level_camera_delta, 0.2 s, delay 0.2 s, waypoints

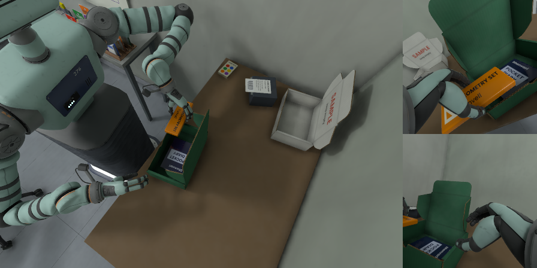R -197 653 153, 61 59 54, 79 -52 -33, 41, tips 13 13 104, 18 66 105, 4 66 106. L -83 687 406, -10 96 -26, -93 0 36, 53, tips 13 -9 105, 17 -74 105, 4 -75 105. Base. Camera 1574, 1 90 43, 100 -1 0

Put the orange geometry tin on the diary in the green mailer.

R499499500500500500501t500500500i501500501m500500500 L477503399499495500485t501483498i501511500m500507499 B500500500
